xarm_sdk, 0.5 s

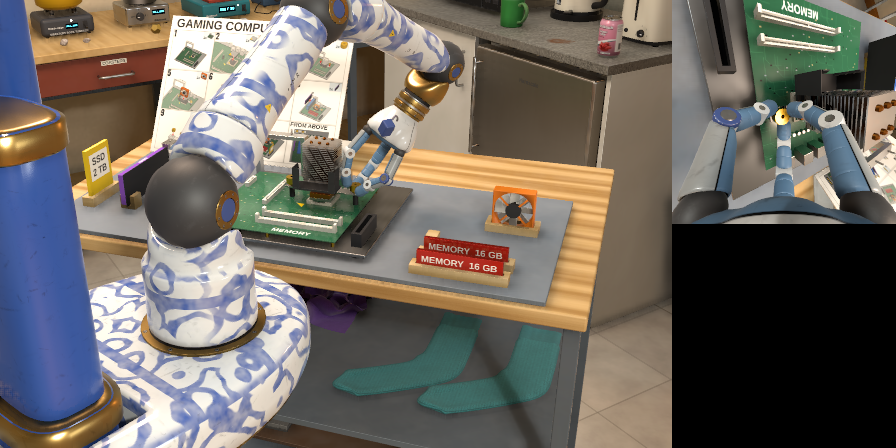R 513 132 73, -52 33 -79, 19 94 27, 15, tips 0 -17 147, 10 6 147, -15 9 146. Base. Camera -520 -761 638, 67 61 -43, 67 -74 -2
arm.set_servo_cartesian([513.0, 131.8, 72.7, 161.4, -33.6, 179.0])
arm.set_gripper_position(91)
arm.move_thumb(0.0, -17.3, 146.6)
arm.move_index(10.2, 6.5, 147.4)
arm.move_middle(-15.1, 8.7, 146.1)
base.move(0.0, 0.0, 0.0)

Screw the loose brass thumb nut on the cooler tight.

arm.set_servo_cartesian([513.5, 131.3, 71.8, 161.3, -33.6, 178.5])
arm.set_gripper_position(0)
arm.move_thumb(0.0, -2.0, 139.3)
arm.move_index(-3.7, -2.2, 137.6)
arm.move_middle(2.1, -2.2, 135.8)
base.move(0.1, 0.0, 0.0)
